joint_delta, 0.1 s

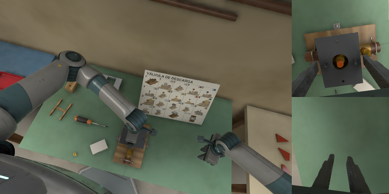R joints 85 72 -121 119 69 -60 -30, 427 -434 147, 0 0 -100, 99 -12 0, 31. L joints 67 6 -104 112 63 -84 28, 378 -73 137, 0 1 -100, -99 -14 0, 109. Torso joints 925. Base. Camera 165 -131 1037, 45 8 -89, 36 -93 10

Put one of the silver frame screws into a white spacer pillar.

R500500500500500500501500 L531526529545534476520500 B500500500
